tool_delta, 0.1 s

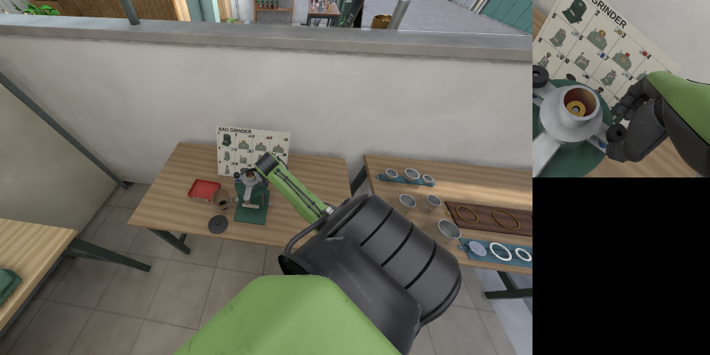R -7 645 493, 0 100 0, 4 0 100, 43, tips 15 17 124, 23 75 125, 6 75 125, -10 40 66. Base. Head -40 53. Camera 893, 0 80 60, 100 0 0

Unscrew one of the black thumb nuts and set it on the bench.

R483513500500500509490t500500500i500499500m500500500r500500499 B500500500 E501500
